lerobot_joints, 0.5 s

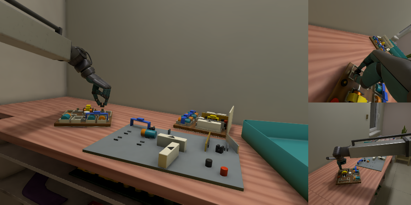R joints 5 80 312 -37 -72 82, 864 -166 64, -1 1 -100, 22 -98 -1, 0, tips 15 35 122, 16 63 122, 7 32 71, -8 28 65, -17 31 56. Torso joints 703. Base. Camera -6 -466 244, 98 7 -18, 8 -99 6
{"j1.pos": 4.7, "j2.pos": 80.0, "j3.pos": 311.6, "j4.pos": -36.7, "j5.pos": -71.9, "j6.pos": 81.7, "grip.pos": 0, "thumb_x.pos": 15.3, "thumb_y.pos": 34.7, "thumb_z.pos": 121.8, "index_x.pos": 16.1, "index_y.pos": 63.3, "index_z.pos": 122.2, "middle_x.pos": 7.1, "middle_y.pos": 32.1, "middle_z.pos": 71.2, "ring_x.pos": -7.9, "ring_y.pos": 28.2, "ring_z.pos": 65.1, "little_x.pos": -16.6, "little_y.pos": 30.7, "little_z.pos": 56.5, "t1.pos": 702.8, "forward.pos": 0.0, "left.pos": 0.0, "turn_left.pos": 0.0}

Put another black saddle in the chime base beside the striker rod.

{"j1.pos": 4.8, "j2.pos": 80.0, "j3.pos": 311.2, "j4.pos": -36.6, "j5.pos": -71.8, "j6.pos": 81.6, "grip.pos": 0, "thumb_x.pos": 16.9, "thumb_y.pos": 45.9, "thumb_z.pos": 118.1, "index_x.pos": 17.6, "index_y.pos": 52.3, "index_z.pos": 119.4, "middle_x.pos": 7.0, "middle_y.pos": 31.8, "middle_z.pos": 71.6, "ring_x.pos": -8.1, "ring_y.pos": 28.5, "ring_z.pos": 64.2, "little_x.pos": -16.4, "little_y.pos": 30.9, "little_z.pos": 57.8, "t1.pos": 702.8, "forward.pos": 0.0, "left.pos": -0.1, "turn_left.pos": 0.0}
